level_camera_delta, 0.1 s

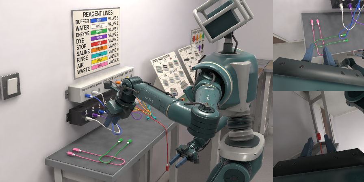R 209 864 1697, -72 38 -58, 63 0 -78, 36. L -94 477 1277, -40 81 42, 72 -1 70, 30. Base. Camera 1516, 0 26 96, 100 -1 0

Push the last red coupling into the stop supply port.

R483502488500500500500 L500500500 B500500500
